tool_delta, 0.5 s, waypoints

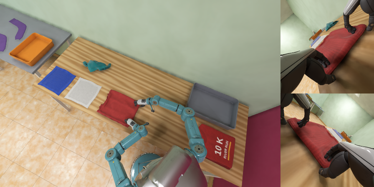R 86 1272 491, -19 98 4, -96 -19 19, 36, tips 15 21 124, 22 72 125, 4 73 125. L 7 1273 314, -15 98 12, 77 19 -61, 37, tips 15 -21 124, 21 -72 125, 4 -73 125. Base. Camera 1296, 7 90 44, 100 -8 0

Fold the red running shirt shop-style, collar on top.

R500500500500500500487t500507500i500492500m500493500 L500500500500500500484t500491500i500508500m500508500 B500500500
